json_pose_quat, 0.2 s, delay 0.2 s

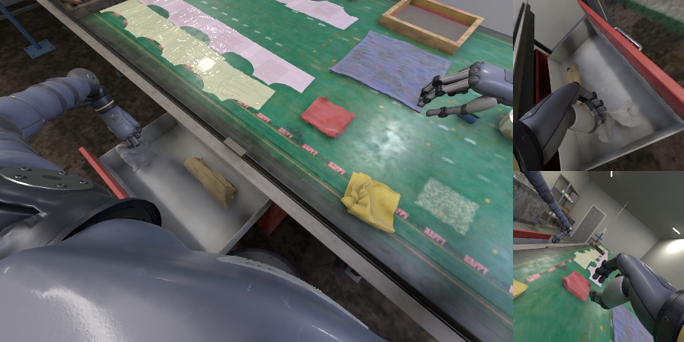R 566 -198 1011, 6 57 -82, 8 82 57, 21, tips 15 29 124, 23 65 125, 6 65 125, -10 40 66, -21 39 60. L 350 608 732, 6 16 -98, 34 92 17, 0, tips 17 -40 123, 24 -55 125, 6 -53 124, -10 -43 56, -22 -42 51. Base. Head 22 62. Camera 110 24 1348, 43 18 -88, 38 -93 0
{"right": {"position": [0.566, -0.198, 1.011], "rotation": [0.016, 0.047, 0.953, 0.300], "gripper": 0.021, "thumb": [0.015, 0.029, 0.124], "index": [0.023, 0.065, 0.125], "middle": [0.006, 0.065, 0.125], "ring": [-0.010, 0.040, 0.066], "little": [-0.021, 0.039, 0.060]}, "left": {"position": [0.350, 0.608, 0.732], "rotation": [0.014, 0.176, 0.981, 0.086], "gripper": 0.000, "thumb": [0.017, -0.040, 0.123], "index": [0.024, -0.055, 0.125], "middle": [0.006, -0.053, 0.124], "ring": [-0.010, -0.043, 0.056], "little": [-0.022, -0.042, 0.051]}, "base": [0.000, 0.000, 0.000], "head": [0.386, 1.083]}

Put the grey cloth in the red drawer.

{"right": {"thumb": [0.015, 0.028, 0.124], "little": [-0.021, 0.039, 0.059]}, "left": {"position": [0.349, 0.602, 0.705], "rotation": [0.017, 0.175, 0.980, 0.094], "thumb": [0.018, -0.055, 0.117], "index": [0.021, -0.046, 0.122], "middle": [0.006, -0.046, 0.121], "ring": [-0.010, -0.043, 0.055], "little": [-0.021, -0.041, 0.052]}}
